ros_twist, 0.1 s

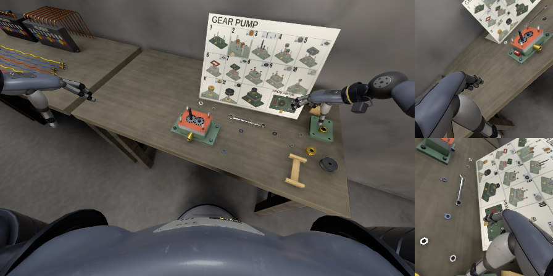R 520 -395 951, -1 1 -100, 68 73 0, 96, tips 15 -12 123, 24 106 124, 6 106 125, -10 40 66, -21 39 59. L 400 399 1093, 0 0 -100, -87 50 0, 96, tips 15 12 123, 21 -106 124, 4 -106 125, -13 -107 122, -28 -104 102. Base. Head 1 58. Camera 119 2 1410, 52 1 -85, 2 -100 0

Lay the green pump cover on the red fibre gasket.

right_twist: {linear: {x: -0.010, y: -0.232, z: -0.038}, angular: {x: 0.02, y: -0.04, z: 0.56}}
right_gripper: {position: 0.096}
right_thumb: {thumb_x: 0.000, thumb_y: 0.000, thumb_z: 0.000}
right_index: {index_x: 0.000, index_y: 0.000, index_z: 0.000}
right_middle: {middle_x: 0.000, middle_y: 0.000, middle_z: 0.000}
right_ring: {ring_x: 0.000, ring_y: 0.000, ring_z: 0.000}
right_little: {little_x: 0.000, little_y: 0.000, little_z: 0.000}
left_twist: {linear: {x: 0.000, y: 0.000, z: 0.000}, angular: {x: 0.00, y: 0.00, z: 0.00}}
left_gripper: {position: 0.096}
left_thumb: {thumb_x: 0.000, thumb_y: 0.000, thumb_z: 0.000}
left_index: {index_x: 0.000, index_y: 0.000, index_z: 0.000}
left_middle: {middle_x: 0.000, middle_y: 0.000, middle_z: 0.000}
left_ring: {ring_x: 0.000, ring_y: 0.000, ring_z: 0.000}
left_little: {little_x: 0.000, little_y: 0.000, little_z: 0.000}
cmd_vel: {linear: {x: 0.000, y: 0.000}, angular: {z: 0.00}}
head: {pan: 0.00, tilt: 0.00}
